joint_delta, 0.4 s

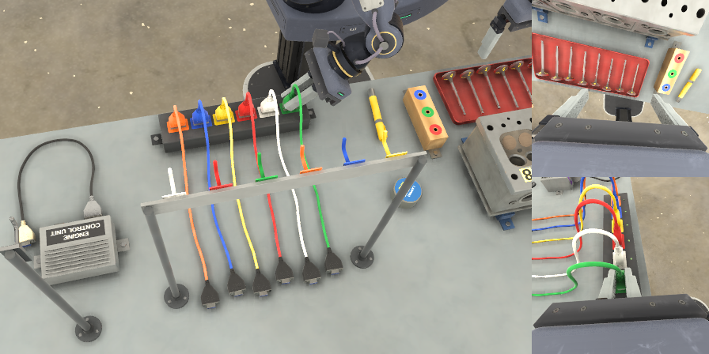R joints -17 31 -12 117 -62 71 147, 380 -330 64, -9 -70 -71, -99 13 0, 15. L joints -28 28 -5 88 -17 73 30, 459 85 172, 0 0 -100, 0 -100 0, 110. Torso joints 491. Camera 951 -646 953, -42 21 -88, 35 94 5

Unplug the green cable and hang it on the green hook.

R483449505487519547445485 L500500500500500500500500
